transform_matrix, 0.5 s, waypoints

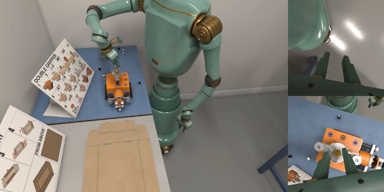R 386 -85 1013, -37 0 -93, 0 100 0, 28. L 73 282 483, 0 0 -100, 2 100 0, 30. Base. Camera 833 674 1638, -47 -52 -71, -77 64 3
right matrix: -0.930 0.001 -0.367 0.386 0.001 1.000 0.000 -0.085 0.367 0.000 -0.930 1.013; gripper: 0.028
left matrix: -1.000 0.016 -0.002 0.073 0.016 1.000 0.001 0.282 0.002 0.001 -1.000 0.483; gripper: 0.030
base: 0.000 0.000 0.000

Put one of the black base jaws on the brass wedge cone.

right matrix: -0.929 0.001 -0.370 0.385 0.001 1.000 0.000 -0.084 0.370 -0.001 -0.929 1.026
left matrix: -1.000 0.016 -0.002 0.074 0.016 1.000 0.001 0.282 0.002 0.001 -1.000 0.483
